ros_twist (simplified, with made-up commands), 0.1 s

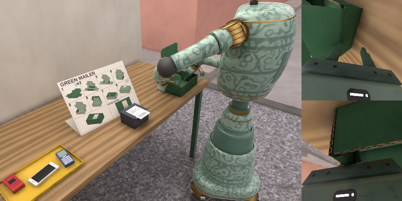R 453 -119 24, 49 2 -87, -4 100 0, 9. L 436 168 71, 27 -63 -73, -3 75 -66, 57. Base. Camera -295 1218 764, 54 -66 -53, -78 -63 -2

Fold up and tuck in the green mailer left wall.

right_twist: {linear: {x: 0.000, y: 0.000, z: 0.000}, angular: {x: 0.00, y: 0.00, z: 0.00}}
right_gripper: {position: 0.000}
left_twist: {linear: {x: 0.011, y: -0.113, z: 0.042}, angular: {x: -0.15, y: -0.34, z: 0.26}}
left_gripper: {position: 0.063}
cmd_vel: {linear: {x: 0.000, y: 0.000}, angular: {z: 0.00}}
